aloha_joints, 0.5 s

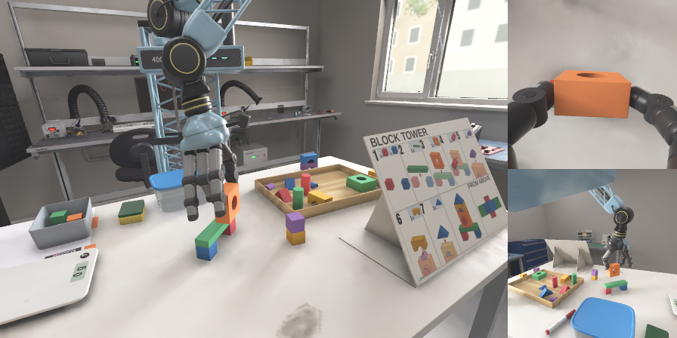R joints -47 69 -46 122 107 53 -52, 593 118 150, 11 23 -97, 90 -43 0, 65, tips 0 -46 176, 30 100 175, 0 43 178, -30 100 174. Torso joints 867. Camera 1123 102 376, -93 15 -32, 17 99 -4
[-0.820, 1.202, -0.808, 2.136, 1.870, 0.930, -0.907, 0.43, 0.000, -0.046, 0.176, 0.030, 0.100, 0.175, 0.000, 0.043, 0.178, -0.030, 0.100, 0.174, 0.867]

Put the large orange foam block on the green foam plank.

[-0.784, 1.237, -0.794, 2.179, 1.950, 0.946, -0.948, 0.33, 0.000, -0.037, 0.175, 0.030, 0.099, 0.175, 0.000, 0.030, 0.176, -0.030, 0.101, 0.174, 0.868]
